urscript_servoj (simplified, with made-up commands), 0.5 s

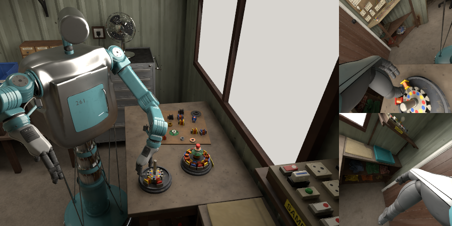R joints 59 65 -20 115 69 -99 31, 451 -375 437, 0 0 -100, 100 0 0, 96, tips 15 -12 123, 21 106 124, 4 106 125. L joints 47 9 -47 75 56 -83 -45, 462 26 123, -3 19 -98, -2 98 19, 36, tips 15 -22 124, 24 -73 125, 7 -73 126. Torso joints 409. Base. Camera 1038 -567 960, -51 67 -54, 79 62 2
right: servoj([1.0249, 1.1427, -0.3551, 2.0040, 1.1980, -1.7299, 0.5464])
right: rq_move(0)
right: set_thumb([0.015, -0.012, 0.123])
right: set_index([0.021, 0.106, 0.124])
right: set_middle([0.004, 0.106, 0.125])
left: servoj([0.8159, 0.1549, -0.8195, 1.3147, 0.9691, -1.4566, -0.7877])
left: rq_move(159)
left: set_thumb([0.015, -0.022, 0.124])
left: set_index([0.024, -0.073, 0.125])
left: set_middle([0.007, -0.073, 0.126])
set_torso([0.409])
set_base([0.000, 0.000, 0.0000])

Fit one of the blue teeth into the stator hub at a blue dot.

right: servoj([1.0268, 1.1418, -0.3558, 2.0036, 1.1975, -1.7315, 0.5462])
left: servoj([0.4983, 0.5352, -0.6626, 1.9695, 0.9573, -1.4902, -0.5488])
left: rq_move(152)
left: set_thumb([0.015, -0.020, 0.124])
left: set_index([0.024, -0.074, 0.125])
left: set_middle([0.007, -0.074, 0.126])
set_base([0.000, 0.000, 0.0002])
